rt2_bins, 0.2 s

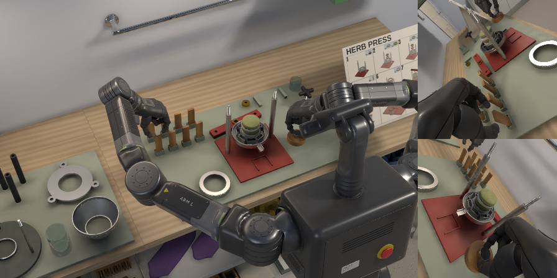R 425 -111 118, 0 0 -100, 87 50 0, 10, tips 15 30 124, 15 64 125, 7 45 63, -10 43 56, -22 42 51. L 613 279 117, 0 0 -100, -1 100 0, 18, tips 15 -23 125, 15 -69 125, 6 -43 74, -9 -40 66, -22 -39 59. Base. Camera -571 635 1434, 61 -28 -74, -42 -91 -1

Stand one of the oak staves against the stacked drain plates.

0 135 163 150 128 128 128 255 128 128 128 128 128 128 128 128 128 128 128 128 128 128 128 128 128 128 128 128 128 211 128 130 128 128 126 128 128 127 129 127 128 129 128 128 128 128 128 128
